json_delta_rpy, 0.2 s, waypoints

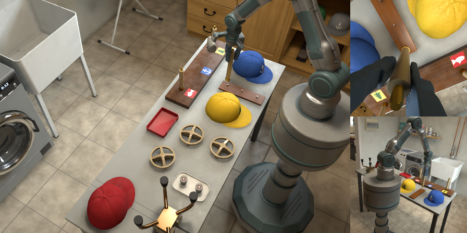R 535 -38 221, 0 0 -100, 53 85 0, 24. Base. Camera -143 1102 1422, 41 -44 -80, -73 -68 0

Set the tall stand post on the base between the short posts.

{"arm": {"position": {"x": 18.6, "y": -0.3, "z": 18.3}, "rotation": {"roll": 0.0, "pitch": 0.0, "yaw": 18.3}, "grip": 0.00}, "base": {"forward": -0.1, "left": 0.0, "turn_left": 0.0}}
